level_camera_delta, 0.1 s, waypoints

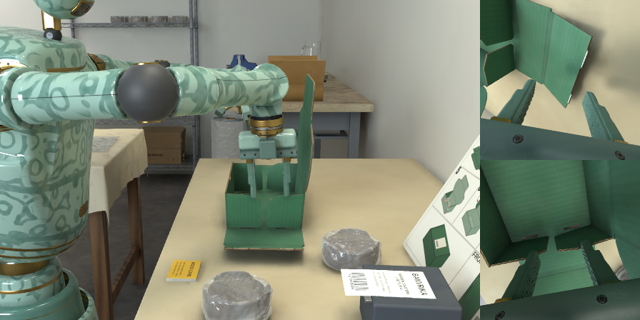R 59 330 1041, 6 100 2, 100 -6 -4, 55. L 60 338 1453, 28 84 -46, 7 45 89, 63. Base. Camera 418, 0 25 97, 100 0 0

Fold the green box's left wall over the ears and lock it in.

R502513498500499501501 L501521492498510495500 B500500500
